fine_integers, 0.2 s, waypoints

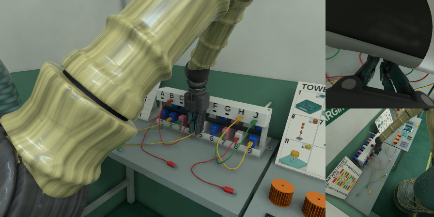R 720 -235 67, 11 -3 -99, -17 -99 1, 12. Base. Camera -48 -472 435, 84 42 -34, 46 -89 2
71957,-23488,6713,31088,-2695,1804,1220,0,0,0

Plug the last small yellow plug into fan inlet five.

72889,-23737,6689,31145,-2730,1861,814,3,5,9
